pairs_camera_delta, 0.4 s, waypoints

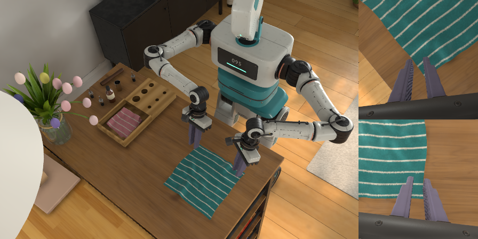R 64 104 1592, -5 77 64, -68 -50 54, 20. L 237 209 1494, -13 69 71, -33 -71 62, 20. Base. Camera 2344, -9 -60 -80

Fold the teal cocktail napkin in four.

R: position x=-12 y=+10 z=-17 rotation rx=+3.7 ry=+19.2 rz=+17.4 grip=+6 | L: position x=-17 y=+7 z=-15 rotation rx=+1.5 ry=+14.2 rz=+11.7 grip=+6
